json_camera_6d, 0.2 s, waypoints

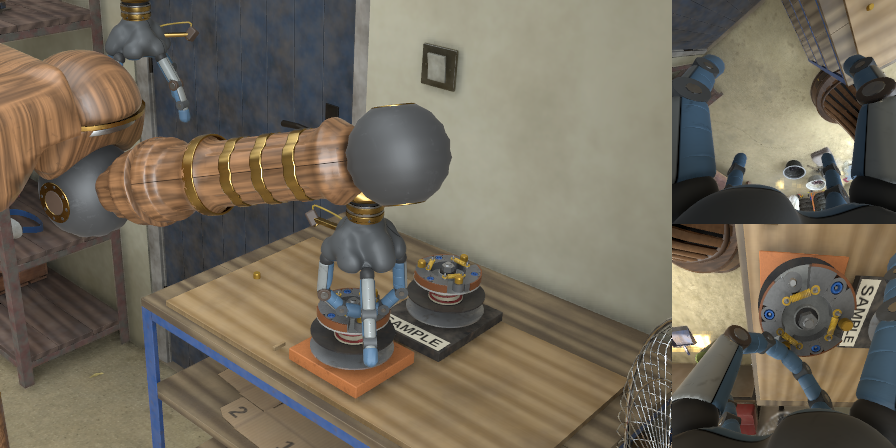R 41 151 1464, -2 90 43, 100 -1 7, 0, tips 0 -7 160, 145 0 158, 0 9 161, -142 0 161. L -401 -247 1861, -3 90 43, 87 24 -44, 195, tips 0 110 179, 110 0 179, 0 -110 179, -110 0 179. Camera 900, 2 -90 -43
{"right": {"position": [0.041, 0.151, 1.464], "rotation": [-0.073, -0.433, 0.899, 0.997, -0.014, 0.074], "gripper": 0.000, "thumb": [0.000, -0.007, 0.160], "index": [0.145, 0.000, 0.158], "middle": [0.000, 0.009, 0.161], "ring": [-0.142, 0.000, 0.161]}, "left": {"position": [-0.401, -0.247, 1.861], "rotation": [0.500, -0.360, 0.787, 0.865, 0.236, -0.442], "gripper": 0.195, "thumb": [0.000, 0.110, 0.179], "index": [0.110, 0.000, 0.179], "middle": [0.000, -0.110, 0.179], "ring": [-0.110, 0.000, 0.179]}}

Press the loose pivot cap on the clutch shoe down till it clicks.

{"right": {"position": [0.040, 0.164, 1.470], "rotation": [-0.073, -0.432, 0.899, 0.997, -0.010, 0.076], "gripper": 0.000, "thumb": [0.000, 0.010, 0.146], "index": [0.138, 0.000, 0.164], "middle": [0.000, -0.019, 0.137], "ring": [-0.135, 0.000, 0.166]}, "left": {"position": [-0.400, -0.247, 1.862], "rotation": [0.500, -0.360, 0.787, 0.865, 0.236, -0.442], "gripper": 0.195, "thumb": [0.000, 0.110, 0.179], "index": [0.110, 0.000, 0.179], "middle": [0.000, -0.110, 0.179], "ring": [-0.110, 0.000, 0.179]}}
